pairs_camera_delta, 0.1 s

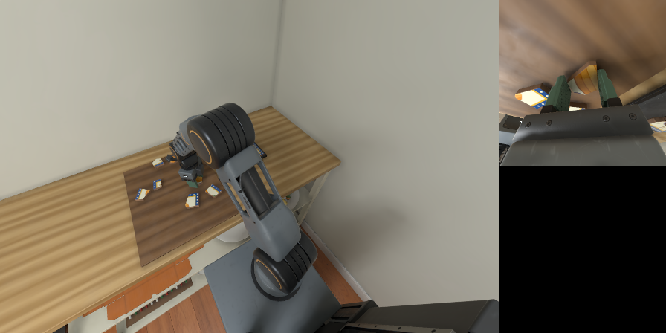R -231 56 761, 0 64 77, 19 -75 63, 46. Base. Camera 646, 0 -64 -76

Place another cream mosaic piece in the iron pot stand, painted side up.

position x=+0 y=-1 z=-1 grip=-4 | base forward=+0 left=+0 turn_left=+0.0
